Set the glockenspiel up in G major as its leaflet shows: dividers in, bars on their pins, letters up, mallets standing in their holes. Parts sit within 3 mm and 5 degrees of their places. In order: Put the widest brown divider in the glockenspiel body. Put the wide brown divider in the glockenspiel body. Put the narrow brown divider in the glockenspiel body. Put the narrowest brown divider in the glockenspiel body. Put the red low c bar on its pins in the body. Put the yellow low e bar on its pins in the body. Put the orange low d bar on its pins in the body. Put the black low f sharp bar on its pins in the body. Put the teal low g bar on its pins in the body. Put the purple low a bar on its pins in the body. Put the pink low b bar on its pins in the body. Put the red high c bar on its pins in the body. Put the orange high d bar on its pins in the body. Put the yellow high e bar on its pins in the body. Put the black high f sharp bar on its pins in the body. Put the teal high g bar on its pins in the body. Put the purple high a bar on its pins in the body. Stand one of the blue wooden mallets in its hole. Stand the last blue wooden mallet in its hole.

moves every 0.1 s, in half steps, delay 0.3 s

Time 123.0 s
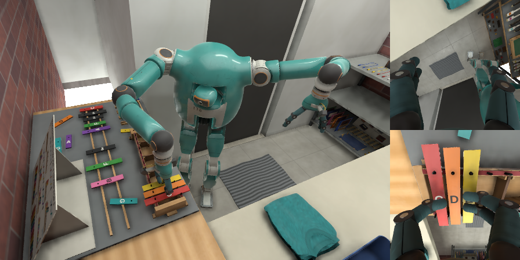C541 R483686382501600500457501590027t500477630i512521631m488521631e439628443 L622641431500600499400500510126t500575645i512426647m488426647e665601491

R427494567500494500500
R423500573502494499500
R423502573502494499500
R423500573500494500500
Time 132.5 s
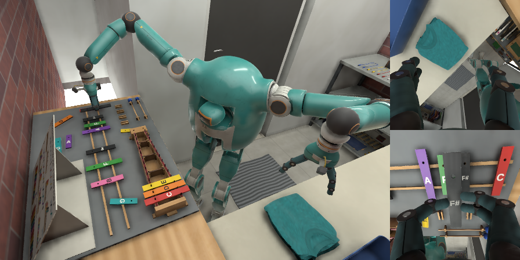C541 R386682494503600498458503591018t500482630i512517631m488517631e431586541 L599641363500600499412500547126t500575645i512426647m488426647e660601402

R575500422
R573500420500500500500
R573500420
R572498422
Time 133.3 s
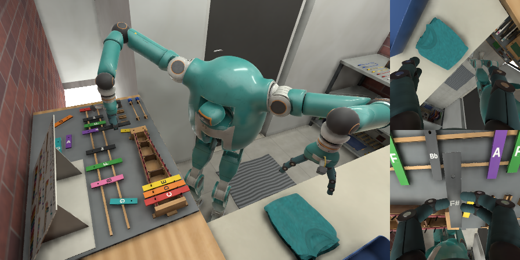C541 R419681458502600500458501591018t500482630i512517631m488517631e420596531 L599641363500600499412500547126t500575645i512426647m488426647e660601402

R573498420
R573498420
R573500420
R573500420499502502500
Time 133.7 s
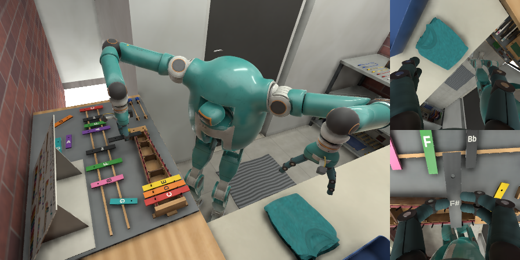C541 R435681441501600499458501591018t500482630i512517631m488517631e412610514 L599641363500600499412500547126t500575645i512426647m488426647e660601402

R575500422t500508496i500492497m500492497
R575504422m500495499
R571506423t500498503i500500502m500500502
R543504453t500500504i500498503m500498503
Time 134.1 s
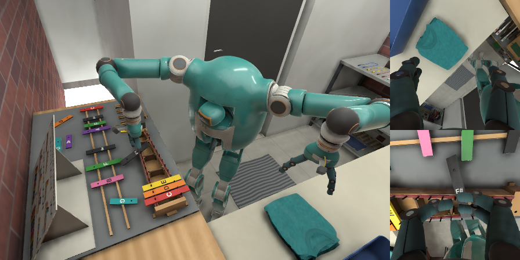C541 R452681423501600499458501591005t500489626i512511629m488511628e410622490 L599641363500600499412500547126t500575645i512426647m488426647e660601402

R514500486t500501503i500498502
Rt500503502i500496501m500496501
R499500502500500500500t500499501i500501500m500501500
R495500503500498500500t500489501i500512500m500512500
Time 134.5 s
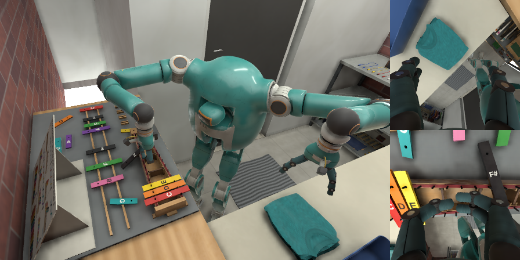C541 R464682410500600500458500591002t500490629i512509630m488509630e416628469 L599642363500600500412500547126t500575645i512426647m488426647e660601402

R488500508500496500500t500486501i500515500m500515500
R470498519500492500500i500512500
R456496530500486500500t500494500
R446496538500482500500t500498499
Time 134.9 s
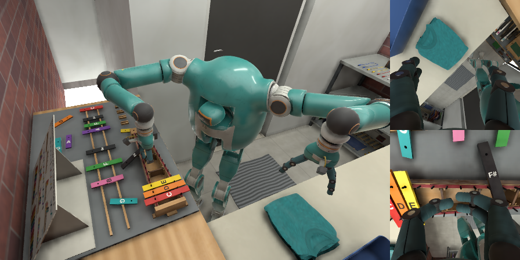C541 R463682411500600500457501590009t500486630i512512631m488512631e416628469 L599641363500600499412500547126t500575645i512426647m488426647e660601402

R442496540500480500500
R450496534502482501500
R464496524502488501500
R477498515500492500500
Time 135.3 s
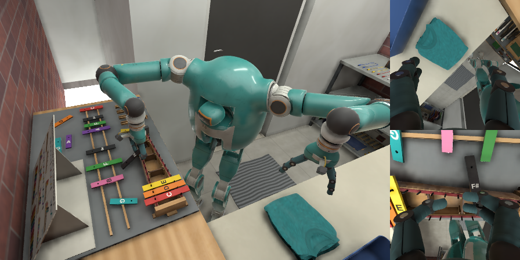C541 R453681418500600499448501585026t500478630i512521631m488521631e413626479 L599641363500600499412500547126t500575645i512426647m488426647e660601402

R488498508
hold
hold
hold
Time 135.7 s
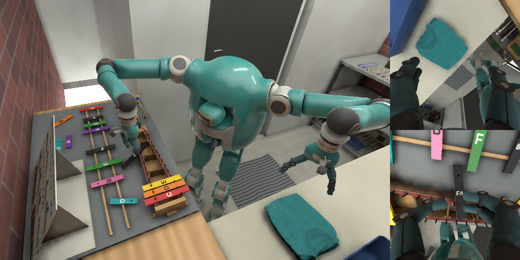C541 R446680423500600499440501580027t500477629i512521631m488521631e411623489 L599641363500600499412500547126t500575645i512426647m488426647e660601402

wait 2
R498502499503500497500
R497504500505500494500
R497508500508498488500
R496512502510498482500
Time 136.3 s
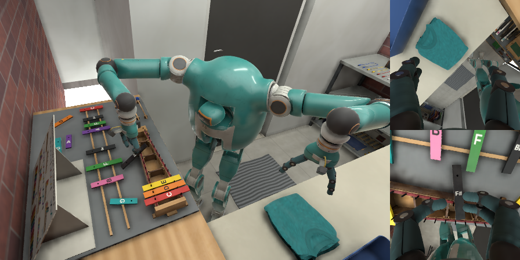C541 R445680423501600500441501580027t500477629i512521631m488521631e410623490 L599641363500600499412500547126t500575645i512426647m488426647e660601402

R494516500515500476500
R493520499519500472500
R493522499520498470500
R492522501520498470500
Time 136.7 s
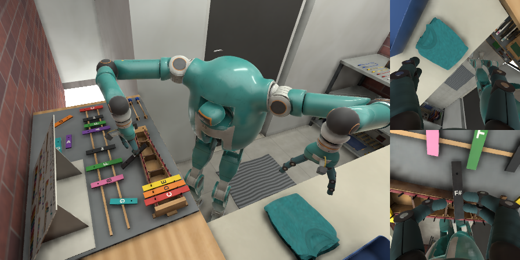C541 R445683423512599507440502580027t500477629i512521631m488521631e410624489 L599641363500600499412500547126t500575645i512426647m488426647e660601402

R493520502519500472500
R494518500516500475500
R496516499513500479500
R497512500510500485500
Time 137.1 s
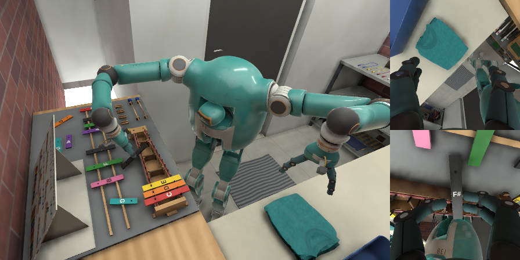C541 R444687424533592521440503580027t500477629i512521631m488521631e411629486 L599641363500600499412500547126t500575645i512426647m488426647e660601402

R499506502506498492500
R500504500504498495500
R498502499
hold
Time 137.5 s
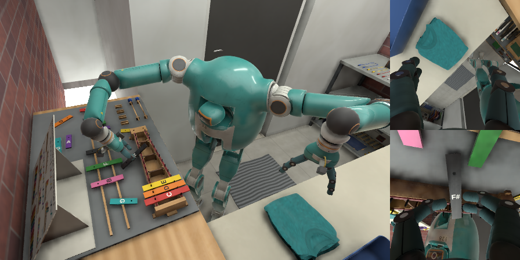C541 R443690424546584529441504580027t500477629i512521631m488521631e413634482 L599641363500600499412500547126t500575645i512426647m488426647e660601402

hold
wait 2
R503506503499500502500
R506512505497500503500
R508518509497500503500
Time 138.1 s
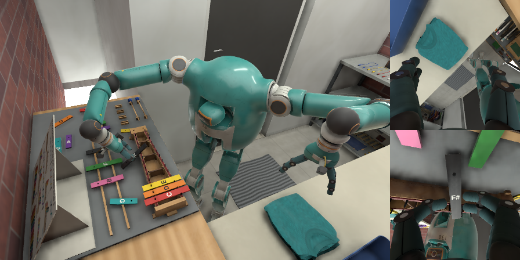C541 R443690424547583531440504580027t500477629i512521631m488521631e413635481 L599641363500600499412500547126t500575645i512426647m488426647e660601402

R511520509497502503500
R509516508
R505510504
R502506501
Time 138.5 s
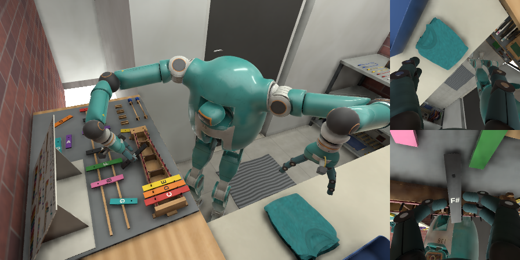C541 R445693425545584529440504580027t500477629i512521631m488521631e413635482 L599641363500600499412500547126t500575645i512426647m488426647e660601402

hold
hold
Rt500506500i500496500m500496500
Ri500495500m500495500
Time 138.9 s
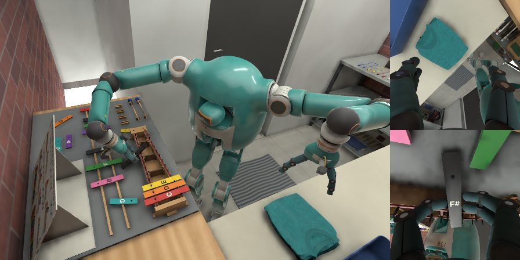C541 R446695426545584529441505580027t500477629i512521631m488521631e413636483 L599641363500600499412500547126t500575645i512426647m488426647e660601402

Rt500506500i500495500m500495500
Rt500499500i500498500m500495500
Rt500499499m500499499
Rt500502498i500497498m500497498
hold
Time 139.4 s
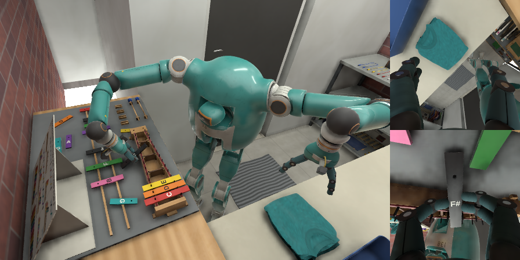C541 R446695426545585529441505580019t500482630i512518631m488518631e413636483 L599641363500600499412500547126t500575645i512426647m488426647e660601402

R498498499t500504499i500497499
R497494497m500497499
R495488496499500502500t500504498i500497499m500496499
R492480494496502505500t500505497i500496498
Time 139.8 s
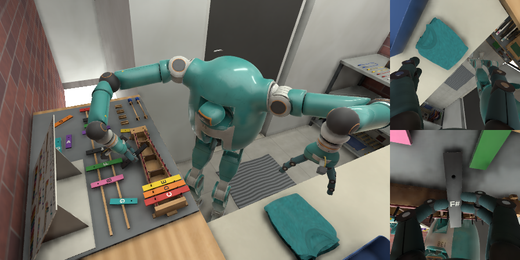C541 R446695426545584529441505580019t500481629i512517630m488517630e413636483 L599641363500600499412500547126t500575645i512426647m488426647e660601402

R486464488494504510500t500506497i500495498m500495498
R484452481491506513500
R498452475490508518500
R522458468487510521500t500508496i500494497m500493497
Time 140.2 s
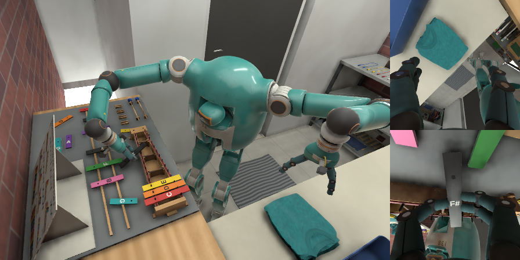C541 R444692425543586527441505581019t500481630i512517631m488517631e412635484 L599641363500600499412500547126t500575645i512426647m488426647e660601402

R552474460486510522500
R577488456488510524500
R588498452488512524500t500509495i500493497m500492496e518496439
R588502449488512524500e525498427
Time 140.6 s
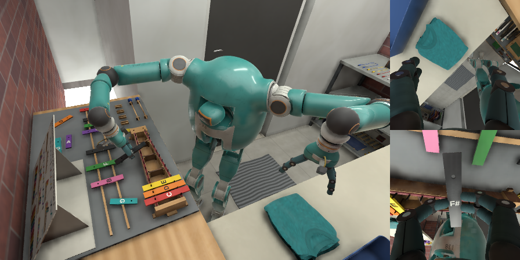C541 R446682418532593516446503584019t500481630i512517631m488517631e412629483 L599641363500600499412500547126t500575645i512426647m488426647e660601402

R582508447489510522500e535504419
R574510445490510521500
R559508453491508516500
R544508464494506513500
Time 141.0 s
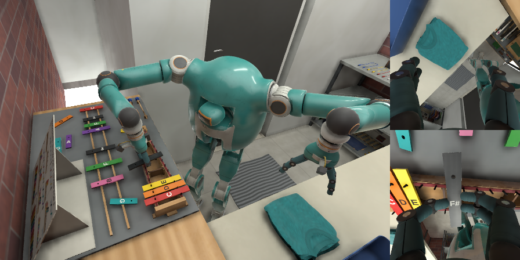C541 R464682407515599506452501588019t500481630i512517631m488517631e416628470 L599641363500600499412500547126t500575645i512426647m488426647e660601402

R529506475495504509500
R517504483498504506500
R508502491
R504500495499500502500
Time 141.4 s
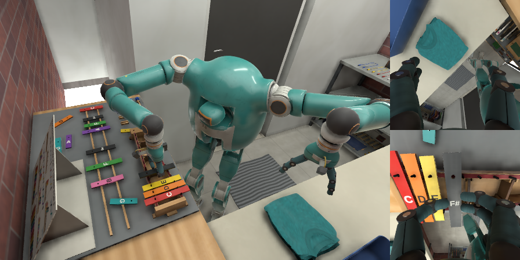C541 R476684398502600501457500590019t500481630i512517631m488517631e424629455 L599641363500600499412500547126t500575645i512426647m488426647e660601402

hold
hold
hold
hold
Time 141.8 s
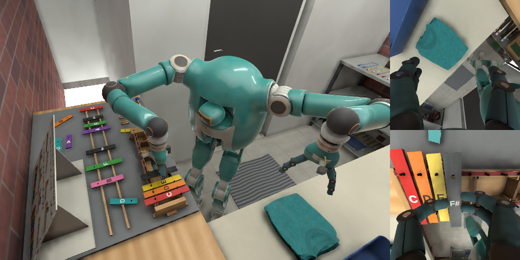C541 R477685396500600500458500591019t500481630i512517631m488517631e427630451 L599641363500600499412500547126t500575645i512426647m488426647e660601402

hold
R500502500
R500502500501500498500
R500504500501500496500
R500504500502500494500
R500508500
R500510500501498498500
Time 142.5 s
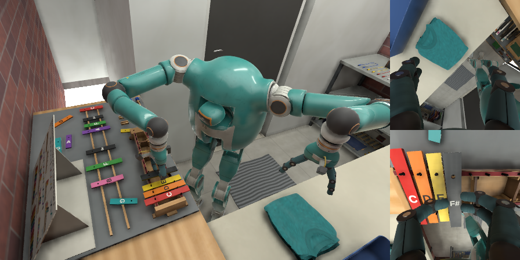C541 R477685396501600500458500591019t500481630i512517631m488517631e427630451 L599641363500600499412500547126t500575645i512426647m488426647e660601402

R500514500
R500516500
R500518500
R500514500t500507496i500495498m500494497
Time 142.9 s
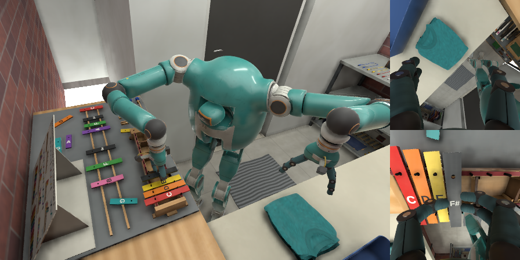C541 R477687396503600501458500591019t500481630i512517631m488517631e427631452 L599641363500600499412500547126t500575645i512426647m488426647e660601402

R500508500t500502499i500498499m500498499
Rt500499500i500501500m500501500
Rt500498500i500502500m500502500
Rt500496500i500504500m500504500
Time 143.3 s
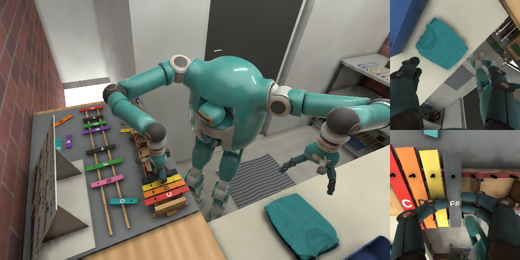C541 R477690396503600501457500590019t500481630i512517631m488517631e427633452 L599641363500600499412500547126t500575645i512426647m488426647e660601402

Ri500504500m500504500
hold
hold
R500498500
